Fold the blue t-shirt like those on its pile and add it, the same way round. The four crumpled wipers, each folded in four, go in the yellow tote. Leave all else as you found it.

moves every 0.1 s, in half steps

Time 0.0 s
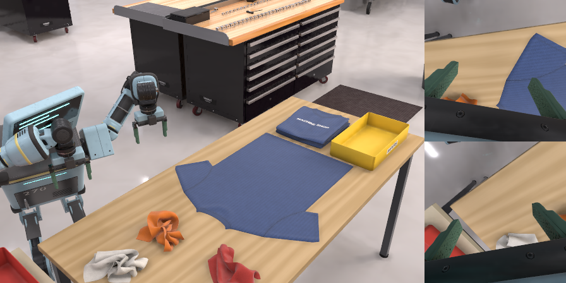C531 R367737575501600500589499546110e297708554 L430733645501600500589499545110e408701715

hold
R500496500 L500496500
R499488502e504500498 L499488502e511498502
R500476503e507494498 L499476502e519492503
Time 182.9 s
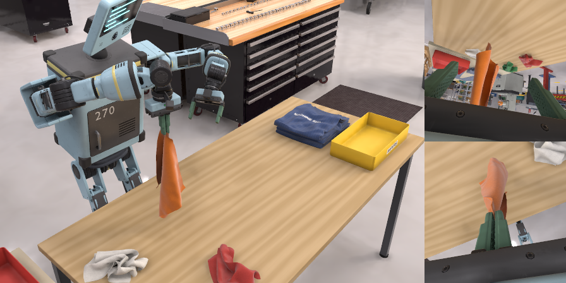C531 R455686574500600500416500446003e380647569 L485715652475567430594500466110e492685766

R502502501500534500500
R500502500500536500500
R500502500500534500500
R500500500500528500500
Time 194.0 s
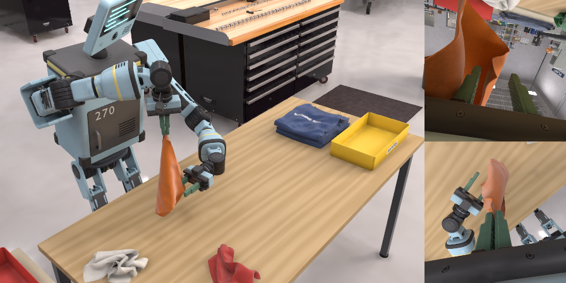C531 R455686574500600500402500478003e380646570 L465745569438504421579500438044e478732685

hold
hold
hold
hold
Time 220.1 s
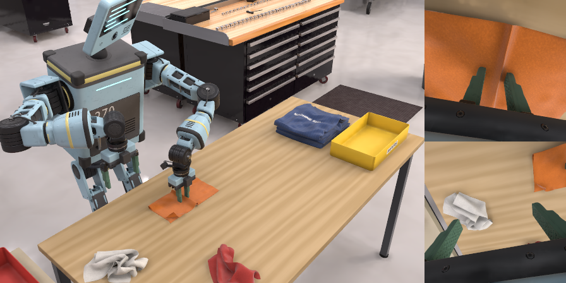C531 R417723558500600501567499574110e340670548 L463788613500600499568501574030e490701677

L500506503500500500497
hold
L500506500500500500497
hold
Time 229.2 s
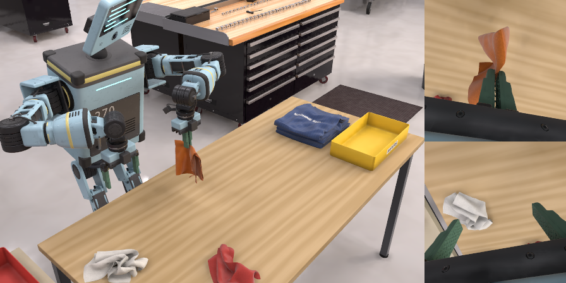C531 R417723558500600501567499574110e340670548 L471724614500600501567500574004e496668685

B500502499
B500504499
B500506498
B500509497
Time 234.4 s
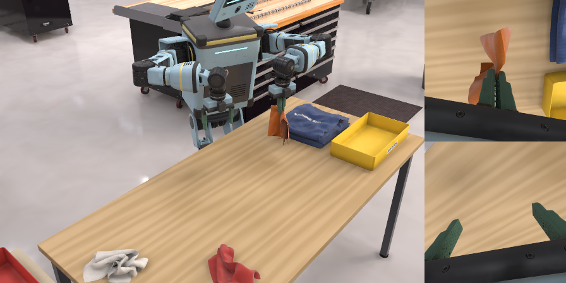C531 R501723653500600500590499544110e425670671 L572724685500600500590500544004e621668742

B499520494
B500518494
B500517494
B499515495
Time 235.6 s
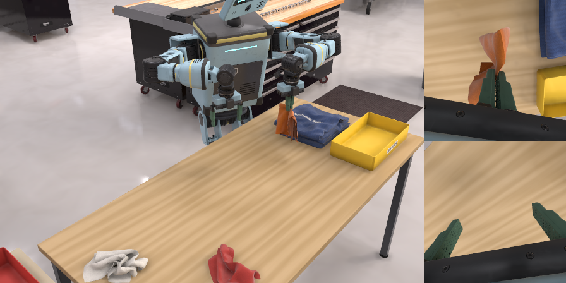C531 R509723659500600500591499541110e435670680 L581724689500600500591500541004e632668745

hold
hold
hold
hold
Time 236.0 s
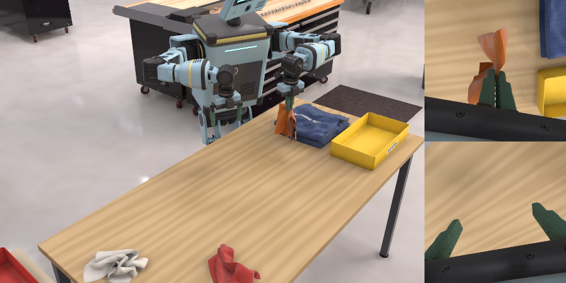C531 R509723659501600500591499541110e435670680 L581724689500600500591500541004e632668745

hold
hold
hold
hold
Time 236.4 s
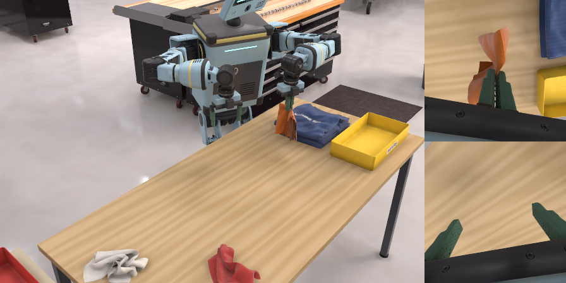C531 R509723659501600500591499541110e435670680 L581724689500600500591500541004e632668745

L516500506500498500500
L535498509501498498500
L555498516501496498500
L569496521503494497500
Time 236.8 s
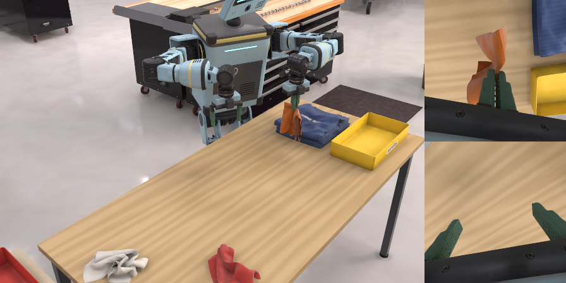C531 R509723659501600500591499541110e435670680 L589724691500600501590499544004e636668748

L578496523503492497500
L577496522503492497500
L577498522504492495500e531496543
L577498522504492495500e528494541
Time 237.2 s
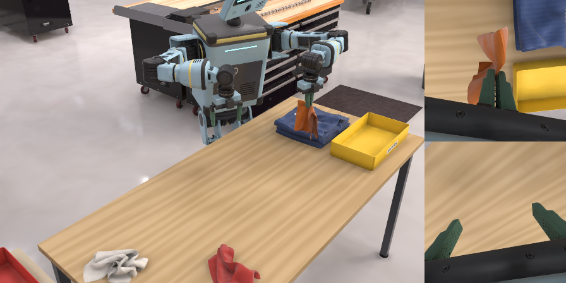C531 R509723659501600500591499541110e435670680 L606723696503600503587496549004e644669757

L577498522503492497500e527498542
L577500522503494497500e525502541
L577496522504492495500
L575500524504492495500
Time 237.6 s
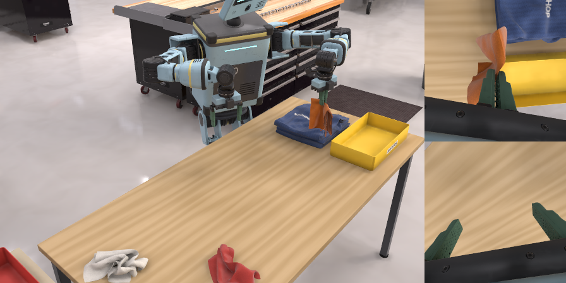C531 R509723659501600500591499541110e435670680 L622723701505600506584493554004e650668766

L577500522504490495500
L577498522504490495500
L577500522502490494500
L578500521502490494500
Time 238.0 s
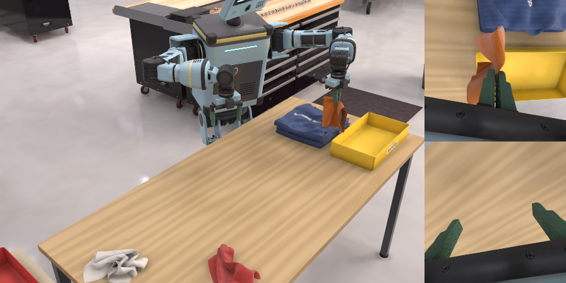C531 R509723659501600500591499541110e435670680 L639723705508599508580489560004e654670773

L578500521505490494500e509496524
L576500519505490494500e507494519
L576500519505490491500
L578502521508492491500
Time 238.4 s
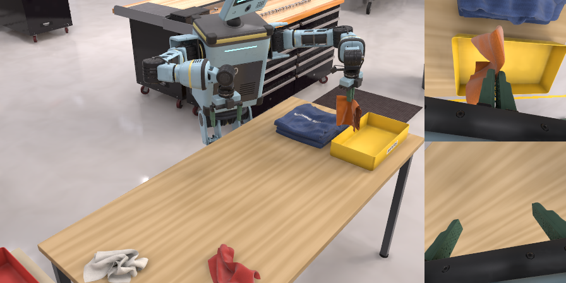C531 R509723659501600500591499541110e435670680 L656723709512599513574483565004e656670778

L579504522509492489500
L578510521508492488500
L576514519509490487500
L575514518509490487500e497500492
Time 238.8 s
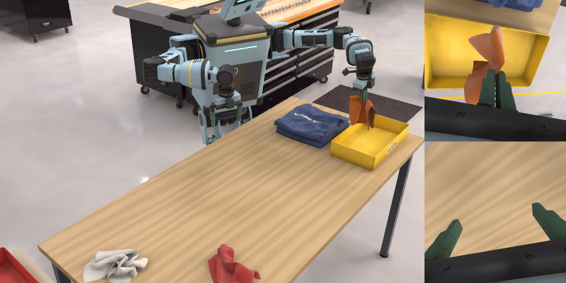C531 R509723659501600500591499541110e435670680 L673725714518596520568473568004e656671779

L560514513508492488500
L543512509506494490500
L522512506505496494500
hold
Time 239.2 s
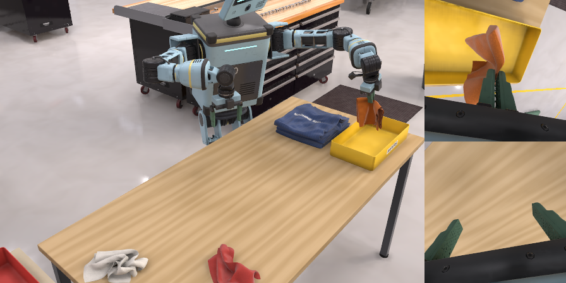C531 R509723659500600500591499541110e435670680 L680728715523594525564466569004e655672777

hold
hold
hold
hold
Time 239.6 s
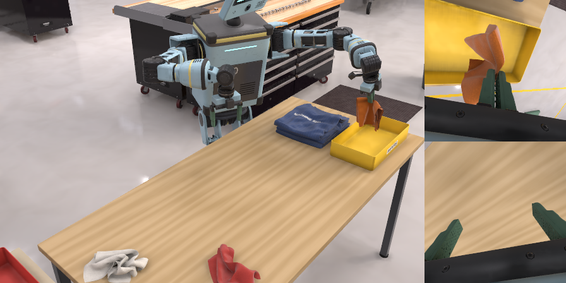C531 R509723659501600500591499541110e435670680 L680728715523594525564466569004e655671777

hold
hold
hold
hold
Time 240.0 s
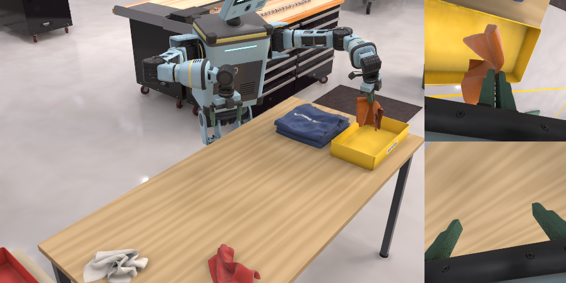C531 R509723659501600500591499541110e435670680 L680728715523594525564466569004e655671777

hold
hold
hold
hold
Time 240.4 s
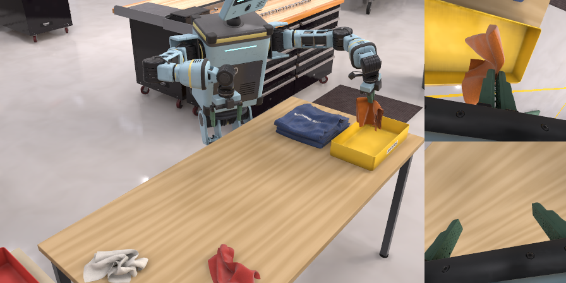C531 R509723659501600500591499541110e435670680 L680728715523594525564466569004e655671777

hold
hold
hold
hold
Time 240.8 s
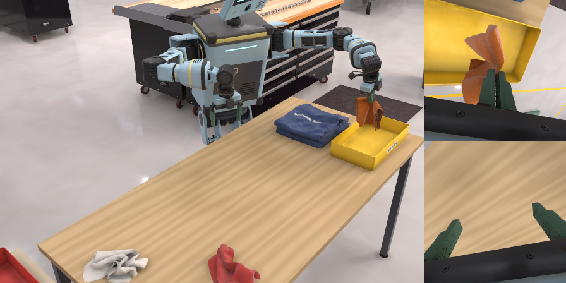C531 R509723659501600500591499541110e435670680 L680728715523594525564466569004e655671777

hold
hold
hold
hold
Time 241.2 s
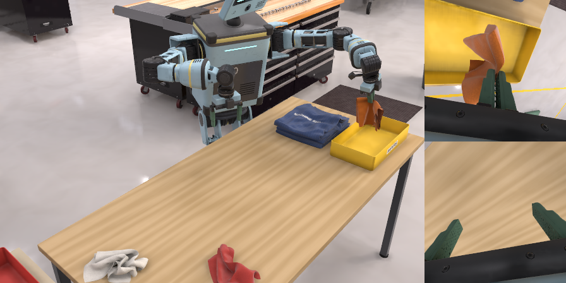C531 R509723659501600500591499541110e435670680 L680728715523594525564466569004e655671777

hold
hold
hold
L502500501
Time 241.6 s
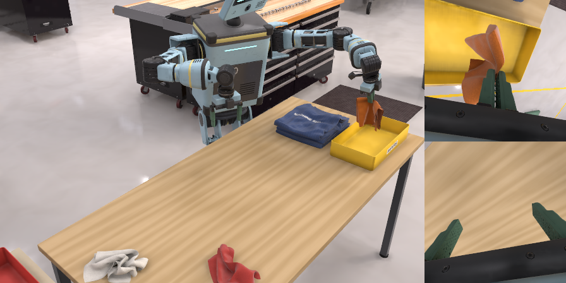C531 R509723659501600500591499541110e435670680 L680728715523594525564466569004e655671777

L512506508501500498500
L528512517
L544522528503498497500
L556528536503498497500
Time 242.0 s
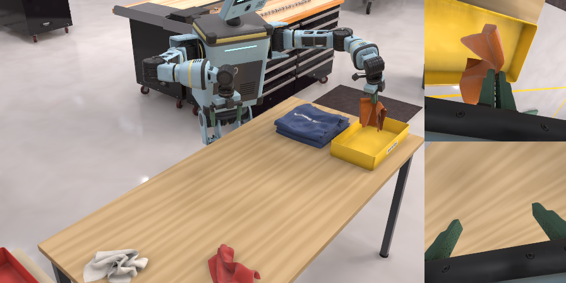C531 R509723659501600500591499541110e435670680 L687731720524593527563464569004e656673778

L559532539504500495500
L558536537504500495500
L547546528505500494500
L534552519505500494500e500516494
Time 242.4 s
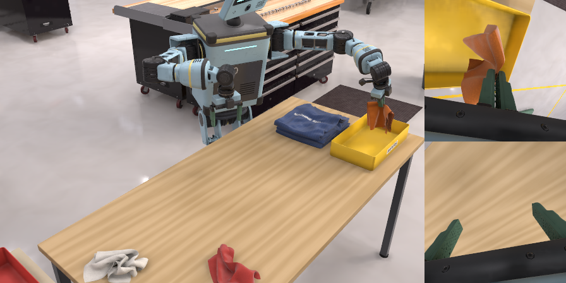C531 R509723659501600500591499541110e435670680 L699740727527592530561460568004e657677781

L512550505
L495546493501500498500
L485544484501500498500
L483542480
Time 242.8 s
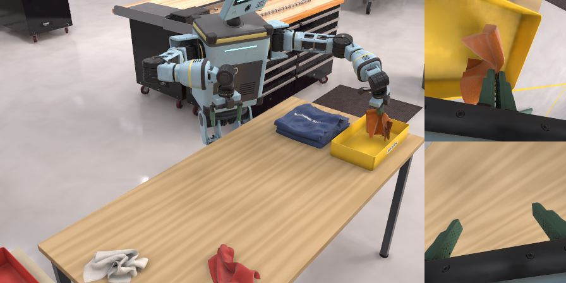C531 R509723659501600500591499541110e435670680 L698750725528591531561458568004e656681778

L480540477
L479536476
L476532473
L473528471
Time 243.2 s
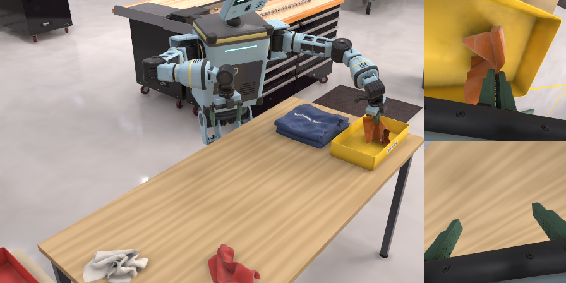C531 R509723659500600500591499541110e435670680 L693757720528591531561458568004e654685772

L471526466
L471524466499502502500
L471524469
L471524469e482508469
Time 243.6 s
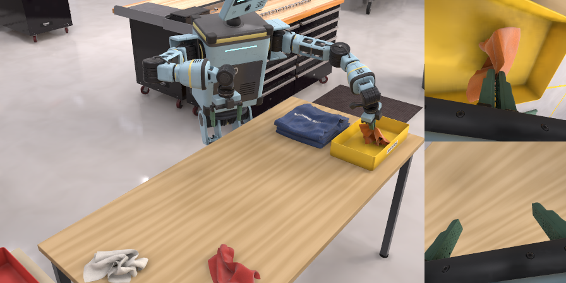C531 R509723659500600500591499541110e435670680 L687763713528591530561459567004e651688766

L471524466499500502500
L471524466496500502500
L471526466493500505500
L471526466491500508500
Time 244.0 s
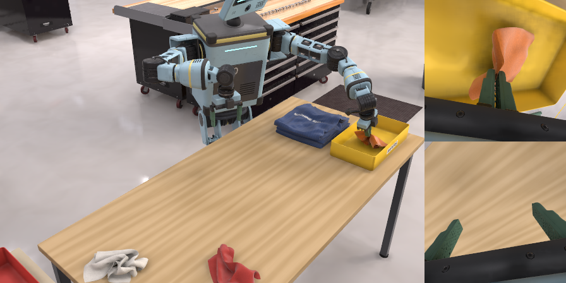C531 R509723659500600500591499541110e435670680 L680768705525593527562463569004e647691760

L469526465489500509500
L470526468491500508500
L469526465489500509500
L471528466488500511500
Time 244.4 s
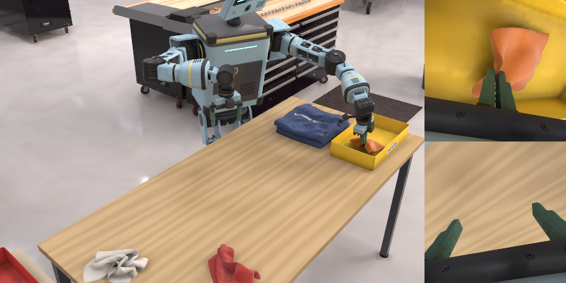C531 R509723659501600500591499541110e435670680 L674774698519596520564473571004e644695757

L471526469488500511500
L473526471488500511500
L474524472487500512500
L478524473487500512500
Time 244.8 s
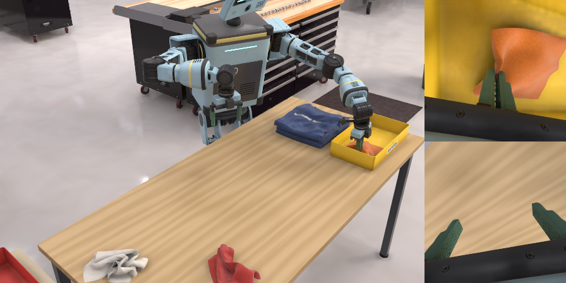C531 R509723659501600500591499541110e435670680 L668779692510599511566485573004e641699755

L482520478488500511500
L486516485489500509500
L492508493
L497502497
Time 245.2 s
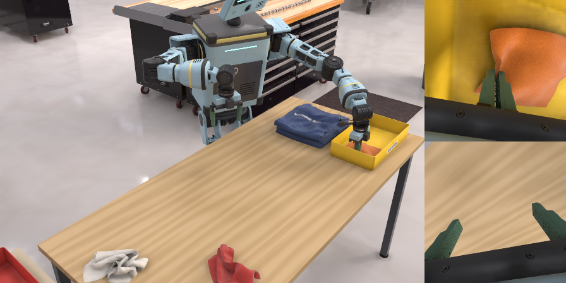C531 R509723659501600500591499541110e435670680 L666782689505600505567493574004e640701755

hold
hold
L500500500500500500518
hold
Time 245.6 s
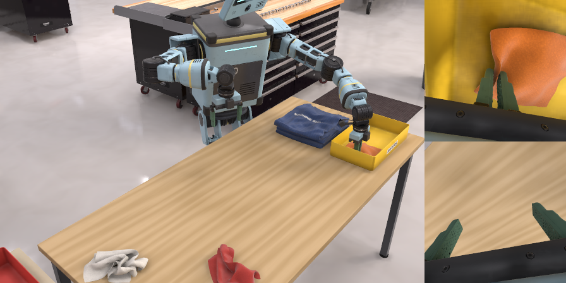C531 R509723659501600500591499541110e435670680 L665782689505600505567492574015e640701755

hold
hold
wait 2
L497502495499500502500
L491504489
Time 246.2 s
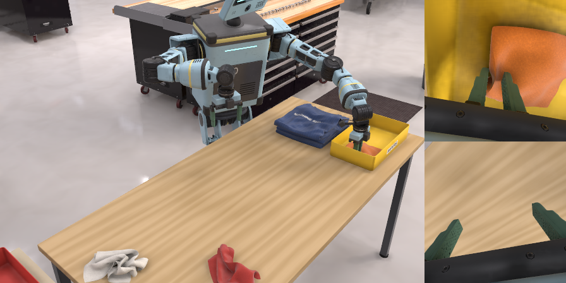C531 R509723659501600500591499541110e435670680 L665782688504600505567493574022e640701755

L483504483497500503500
L480500480496500505500
L485482487493500505500e509484502
L495460496493500505500e524470518
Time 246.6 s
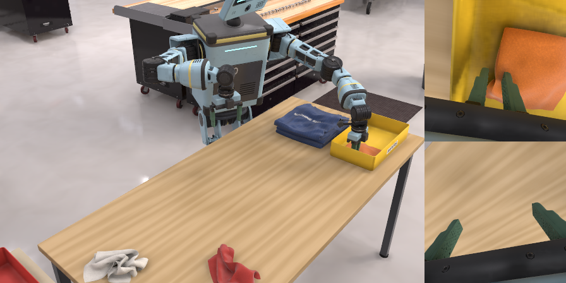C531 R509723659501600500591499541110e435670680 L662780685502600501567498574022e639701753

L500444503e528466522
L499444507497500503500e526468522
L501434514e532462531
L506424524
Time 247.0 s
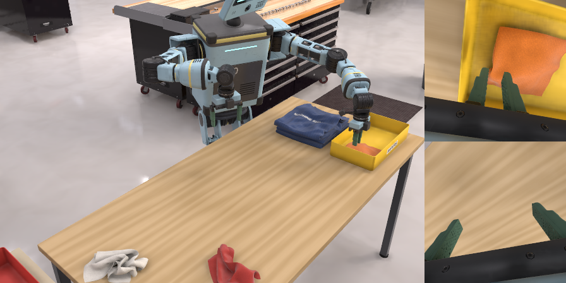C531 R509723659501600500591499541110e435670680 L662766687500600499567501574022e646693759

L506426532
L506424535
L503424542
L502426549
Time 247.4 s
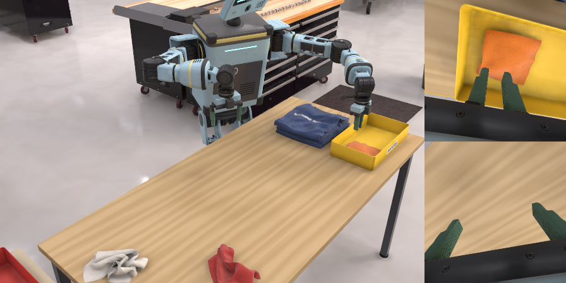C531 R509723659501600500591499541110e435670680 L663750696500600499567501574022e653685770

L498428557
L494432564e524466564
L492434567
L489438567
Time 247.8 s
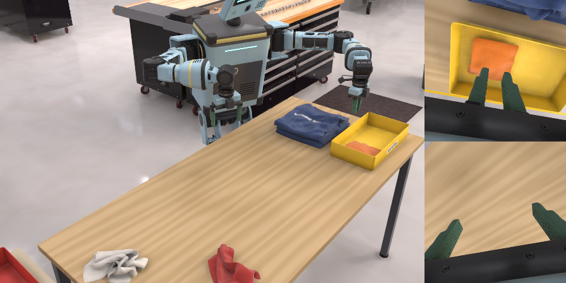C531 R509723659501600500591499541110e435670680 L661735710500600499567501574022e658678784

L489452555
L494466540
L497482521
hold
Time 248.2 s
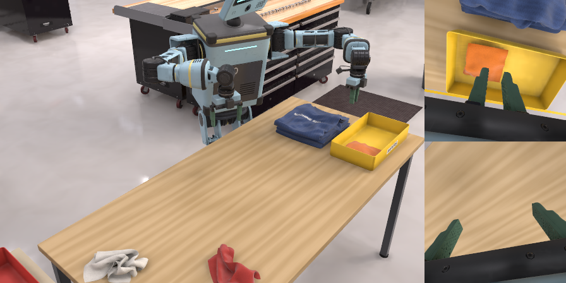C531 R509723659501600500591499541110e435670680 L660729717500600499567501574022e660676793

hold
hold
hold
B500498501
B500496501
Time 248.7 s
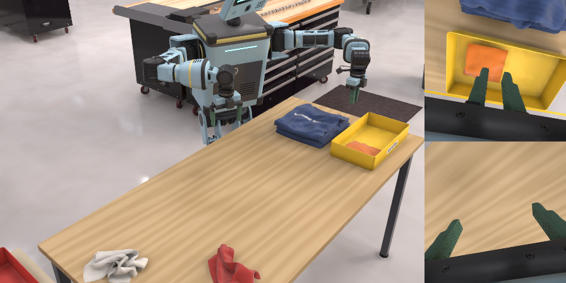C531 R509723659500600500591499541110e434670680 L660729717500600499567501574022e660676793

B500494502
B501492502
B501490503
B501488504
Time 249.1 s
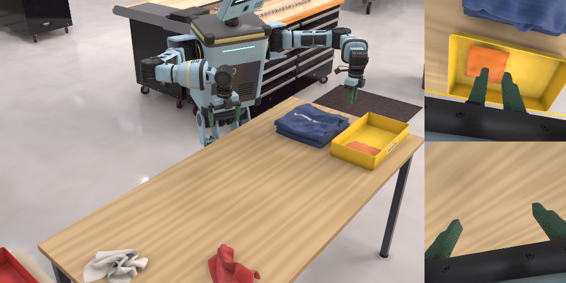C531 R507723657500600500591499542110e432670678 L658729716500600499567501574022e657676793

B500487505
B500485505
B501483506
B501481507
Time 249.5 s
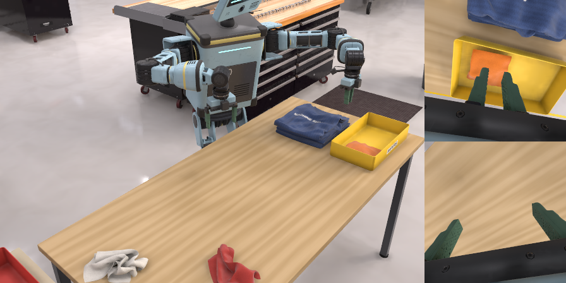C531 R503723655500600500590499543110e428670673 L653729716500600499566501576022e651676792

B501479507
B501477507
B502476508
B502475509
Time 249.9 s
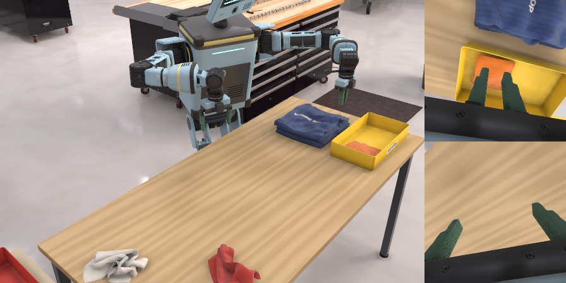C531 R497723650500600500589499545110e422670667 L646729715500600499564501577022e642676791

B501473509
B501471509
B502470510
B502468511
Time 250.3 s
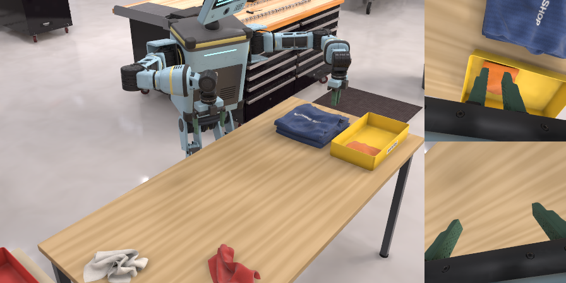C531 R490723644500600500588499548110e414670659 L637729713500600499562501579022e631676789

B502467511
B502466511
B502465512
B502464512
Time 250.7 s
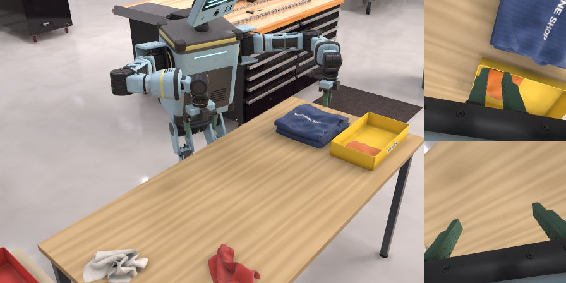C531 R482723637500600500586499551110e406670649 L626729710500600499559501581022e618676786

B502463512
B502463513
B502462513
B503461513
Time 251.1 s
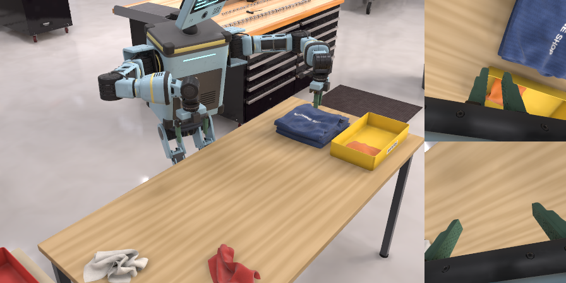C531 R473723628500600500584499554110e397670638 L614729707500600499556501583022e603676783

B503460513
B502459514
B502459514
B502459514
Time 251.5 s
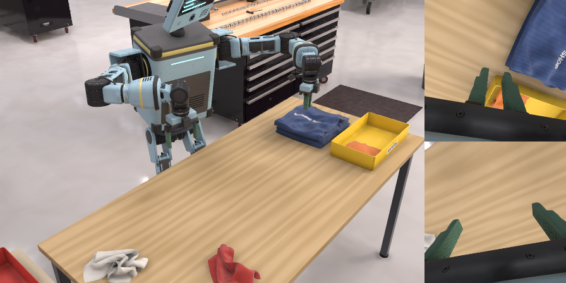C531 R464723619500600501582499557110e387670625 L602729704500600499552501585022e588676779

B503459514
B503459514
B503459514
B502459514
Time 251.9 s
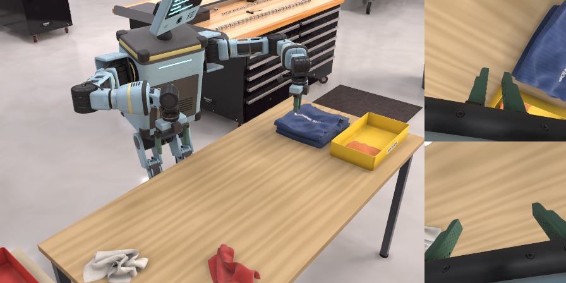C531 R456723608500600501579499561110e378670612 L590729699500600499549501587022e572676773

B502459514
B502459513
B502459513
B502460513
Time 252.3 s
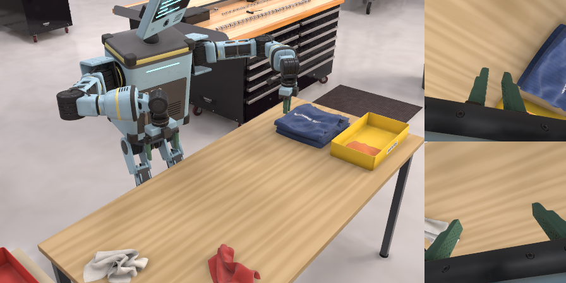C531 R447723598500600501577499564110e369670598 L577729694500600499545501589022e557676768

B503461513
B503462513
B502462513
B502463513
